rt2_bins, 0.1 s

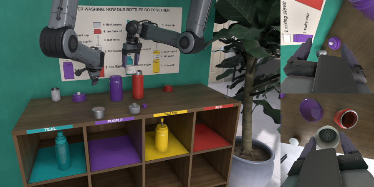R 379 -7 1131, 15 6 -99, 39 -92 1, 74. L 416 219 1070, 82 8 -57, -54 -23 -81, 90. Base. Camera -792 275 1354, 91 -26 -32, -28 -96 0

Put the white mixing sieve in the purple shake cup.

0 140 144 124 129 127 141 81 138 145 122 105 138 154 54 128 128 128
